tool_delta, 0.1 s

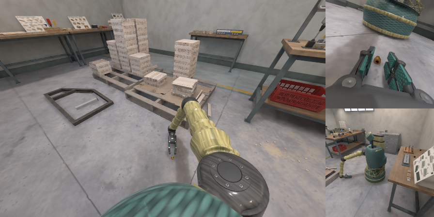R 91 960 514, -2 26 -97, -100 0 2, 36. Base. Camera 1007, 0 64 77, 100 0 0

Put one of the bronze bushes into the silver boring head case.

R494499512501500500500 B500500500
